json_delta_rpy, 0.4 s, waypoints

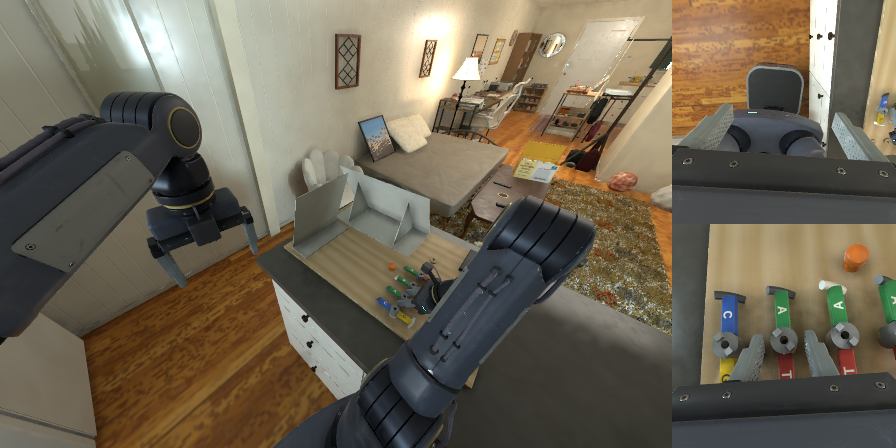R 245 -501 41, 63 12 -77, 19 -98 0, 44. L 374 -52 407, 0 0 -100, 0 -100 0, 110. Base. Camera 40 -54 701, 62 -47 -62, -60 -80 0

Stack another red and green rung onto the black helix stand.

{"right": {"position": {"x": 0.0, "y": -0.4, "z": -2.0}, "rotation": {"roll": 0.0, "pitch": 0.1, "yaw": 0.0}, "grip": 0.00}, "left": {"position": {"x": 0.0, "y": 0.3, "z": 0.0}}}
